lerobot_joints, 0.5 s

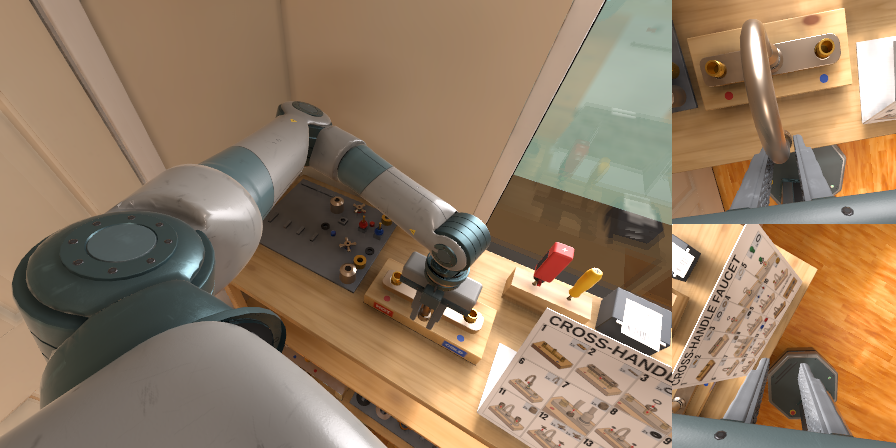R joints 103 58 -95 130 -82 90 -54, 463 -277 407, 0 0 -100, -82 -58 -1, 40. L joints 72 39 -96 126 -112 85 -78, 442 148 188, 0 0 -100, 22 -97 0, 26. Torso joints 873. Base. Head 47 48. Camera 109 57 816, 45 49 -75, 73 -68 0
{"right_j1.pos": 102.8, "right_j2.pos": 58.0, "right_j3.pos": -95.1, "right_j4.pos": 129.8, "right_j5.pos": -81.5, "right_j6.pos": 89.9, "right_j7.pos": -53.7, "right_grip.pos": 31, "left_j1.pos": 71.5, "left_j2.pos": 38.8, "left_j3.pos": -96.2, "left_j4.pos": 126.5, "left_j5.pos": -112.5, "left_j6.pos": 84.6, "left_j7.pos": -77.6, "left_grip.pos": 20, "t1.pos": 872.5, "forward.pos": 0.0, "left.pos": 0.0, "turn_left.pos": 0.0, "pan.pos": 47.3, "tilt.pos": 48.1}

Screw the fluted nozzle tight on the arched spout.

{"right_j1.pos": 102.8, "right_j2.pos": 58.0, "right_j3.pos": -95.1, "right_j4.pos": 129.7, "right_j5.pos": -81.5, "right_j6.pos": 89.9, "right_j7.pos": -53.7, "right_grip.pos": 31, "left_j1.pos": 72.3, "left_j2.pos": 39.0, "left_j3.pos": -96.8, "left_j4.pos": 126.0, "left_j5.pos": -112.0, "left_j6.pos": 83.9, "left_j7.pos": -84.3, "left_grip.pos": 9, "t1.pos": 872.5, "forward.pos": 0.0, "left.pos": 0.0, "turn_left.pos": 0.0, "pan.pos": 47.3, "tilt.pos": 48.1}
